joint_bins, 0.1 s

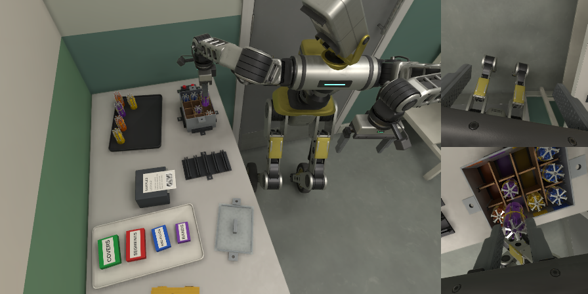R joints 131 16 68 134 56 70 -69, 27 -470 172, 1 0 -100, -99 -13 -1, 31. L joints 127 10 -96 79 -54 97 -111, 403 -7 300, 0 0 -100, 0 -100 0, 110. Torso joints 330. Base. Camera 852 -421 934, -58 1 -81, 0 100 1

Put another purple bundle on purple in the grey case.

128 128 127 129 127 128 127 62 128 128 128 128 128 128 128 255 128 128 128 128
